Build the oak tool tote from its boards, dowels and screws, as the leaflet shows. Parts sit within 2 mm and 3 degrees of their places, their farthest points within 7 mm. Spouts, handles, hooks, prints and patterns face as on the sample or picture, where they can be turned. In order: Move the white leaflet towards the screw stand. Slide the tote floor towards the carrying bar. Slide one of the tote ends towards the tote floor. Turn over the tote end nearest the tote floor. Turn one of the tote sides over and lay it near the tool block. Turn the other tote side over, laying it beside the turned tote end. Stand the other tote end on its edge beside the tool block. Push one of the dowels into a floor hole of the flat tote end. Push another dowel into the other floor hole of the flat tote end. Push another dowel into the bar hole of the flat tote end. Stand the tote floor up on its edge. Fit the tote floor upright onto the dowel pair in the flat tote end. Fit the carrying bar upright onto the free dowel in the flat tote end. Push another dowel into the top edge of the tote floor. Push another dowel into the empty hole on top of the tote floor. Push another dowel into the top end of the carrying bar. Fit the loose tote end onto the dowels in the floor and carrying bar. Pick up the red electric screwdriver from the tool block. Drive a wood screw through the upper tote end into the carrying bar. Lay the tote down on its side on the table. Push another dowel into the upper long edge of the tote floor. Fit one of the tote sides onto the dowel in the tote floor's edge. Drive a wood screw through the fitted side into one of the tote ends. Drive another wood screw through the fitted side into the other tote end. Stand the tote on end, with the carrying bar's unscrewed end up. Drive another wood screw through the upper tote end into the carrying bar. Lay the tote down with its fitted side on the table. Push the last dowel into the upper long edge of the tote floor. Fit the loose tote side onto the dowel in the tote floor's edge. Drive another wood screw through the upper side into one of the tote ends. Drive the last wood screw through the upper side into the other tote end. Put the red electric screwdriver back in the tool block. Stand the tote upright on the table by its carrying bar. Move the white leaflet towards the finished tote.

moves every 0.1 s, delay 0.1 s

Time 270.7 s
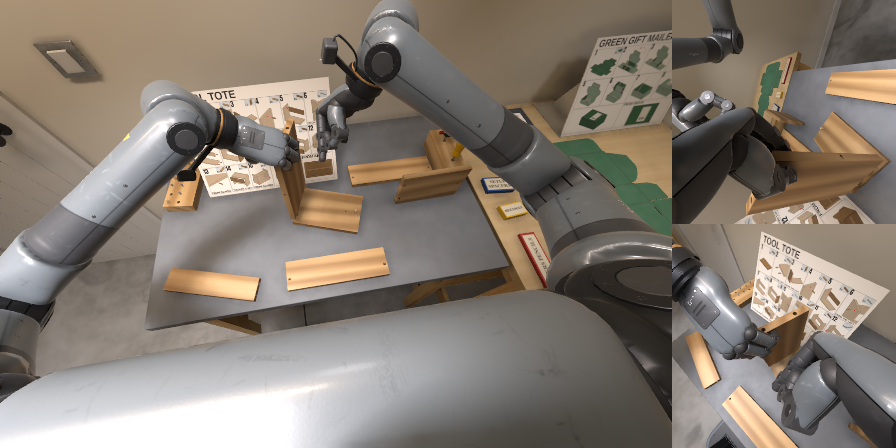C563 R493597337482577439455548575000t523543581i523547624m506544575r487540567e586583303 L469609342511587548402501521009t517468623i524443624m506442625r486442620e388588260 E491562

L501500499503501500500
hold
hold
hold
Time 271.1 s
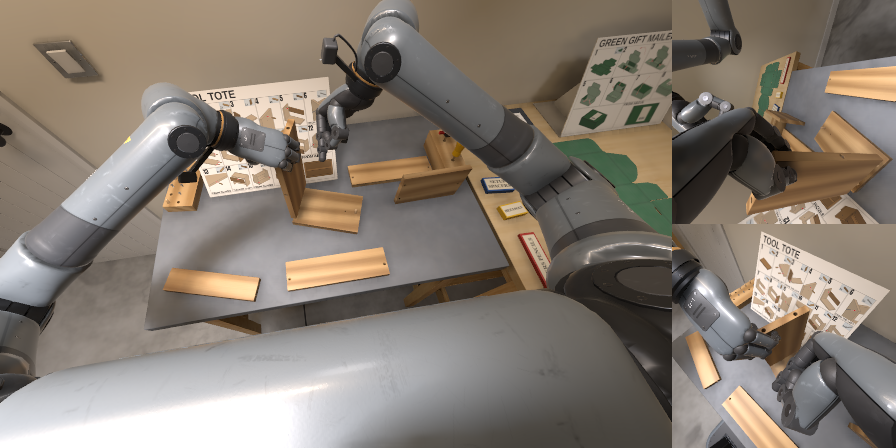C563 R493597337482577439455548575000t523543581i523547624m506544575r487540567e586583303 L469609342511586550402500522009t517468623i524443624m506442625r486442620e388588259 E491562

L500502499501499500500
L500505499
L500506499
L500506499
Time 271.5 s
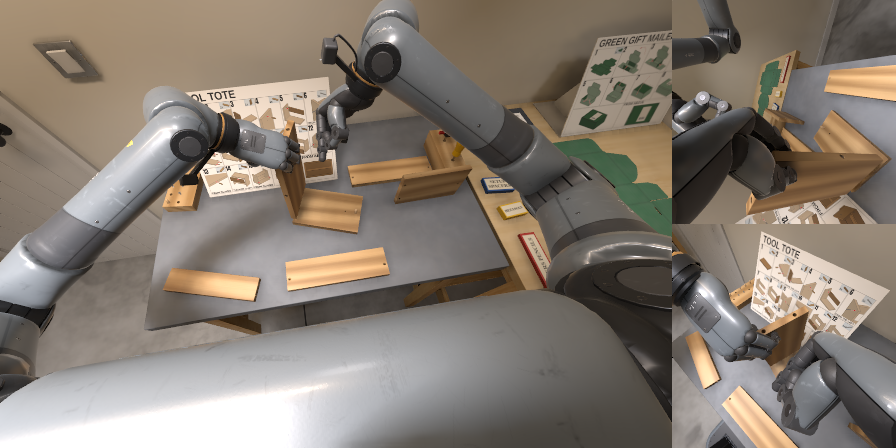C563 R493597337482577439455548575000t523543581i523547624m506544575r487540567e586583303 L469610342511586550402500521009t517468623i524443624m506442625r486442620e388589259 E491562

L500508499
L500511500
L499511501499500500500
hold
